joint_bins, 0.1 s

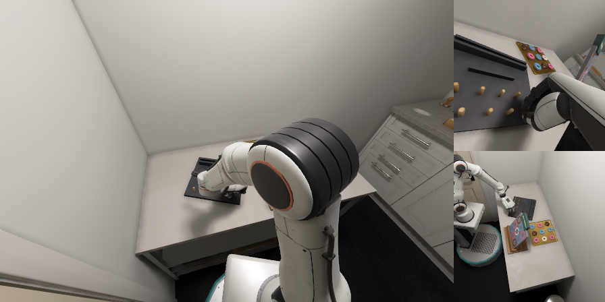R joints -43 18 131 -75 49 113, 467 208 55, -2 -3 -100, 84 -53 0, 0, tips 21 56 176, 34 75 178, 9 76 178, -14 58 86, -31 57 77. Torso joints 529. Base. Head 8 45. Camera 22 169 799, 71 9 -70, 13 -99 0

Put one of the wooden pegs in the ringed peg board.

128 123 128 132 131 120 0 128 128 128 128 128 128 128 128 128 128 128 128 128 128 128 128 128 128 128 128 128
